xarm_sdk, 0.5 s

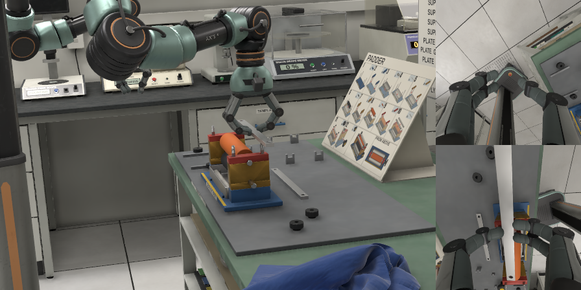R 358 -368 996, 0 0 -100, -95 31 0, 12, tips 0 -15 129, 12 14 130, -12 14 130. L 381 336 1016, 0 0 -100, 59 -81 0, 32, tips 0 25 146, 12 -24 147, -12 -24 147. Base. Camera -432 -1652 1332, 47 85 -23, 87 -49 -5
right.set_servo_cartesian([358.2, -368.3, 996.0, -179.9, -0.2, -108.1])
right.set_gripper_position(83)
right.move_thumb(0.0, -15.3, 128.6)
right.move_index(11.5, 14.1, 130.0)
right.move_middle(-11.5, 14.1, 130.0)
left.set_servo_cartesian([380.7, 336.1, 1016.2, -179.9, 0.1, 35.9])
left.set_gripper_position(218)
left.move_thumb(0.0, 25.2, 145.8)
left.move_index(11.5, -24.5, 146.8)
left.move_middle(-11.5, -24.0, 146.6)
base.move(0.0, 0.0, 0.0)

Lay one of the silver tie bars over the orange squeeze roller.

right.set_servo_cartesian([357.6, -369.3, 995.9, -179.9, -0.4, -108.1])
right.set_gripper_position(0)
right.move_thumb(0.0, -0.3, 118.6)
right.move_index(11.5, 1.6, 123.3)
right.move_middle(-11.5, 1.6, 123.4)
left.set_servo_cartesian([380.2, 335.0, 1016.6, -180.1, 0.1, 35.9])
left.move_thumb(0.0, 25.2, 145.9)
left.move_index(11.5, -25.1, 146.8)
left.move_middle(-11.5, -24.2, 146.6)
base.move(8.1, 79.1, 0.0)
